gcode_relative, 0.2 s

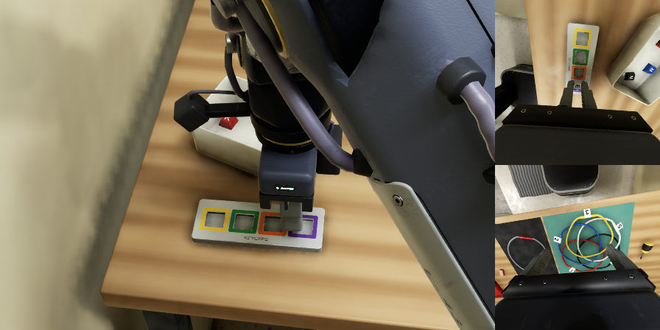R 445 24 1000, 0 0 -100, 0 100 0, 110. L 426 469 816, 0 -1 -100, 100 8 0, 15. Camera 3 391 1393, 62 18 -76, 21 -98 -6

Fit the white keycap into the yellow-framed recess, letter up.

T2 G91 G1 X-2.9 Y37.8 Z3.7 A0.0 B0.0 C0.0 S12.4
